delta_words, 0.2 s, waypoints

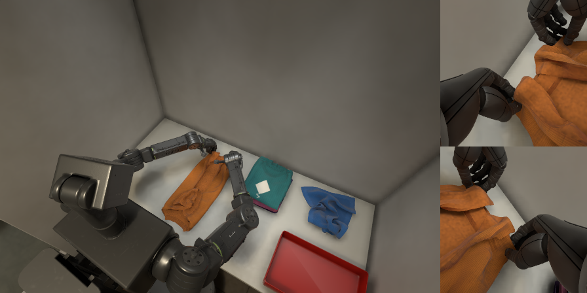R 52 1040 714, 0 100 3, 17 -3 99, 1, tips 14 37 102, 18 51 105, 4 49 105, -11 45 102, -24 46 92. L -59 1040 787, 2 100 2, -76 3 -65, 0, tips 14 -38 102, 18 -52 106, 3 -50 105, -11 -45 102, -23 -46 92. Base. Camera 1069, -1 78 62, 100 1 0

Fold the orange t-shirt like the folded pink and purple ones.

R left 4 up 27 near 9 tipaway 2 close 1t501513494i499488496m500495498r500500500 L left 6 up 28 near 8 tipaway 2 tipright 1t501487494i499514495m501506497r500500500l500500500 B500500500
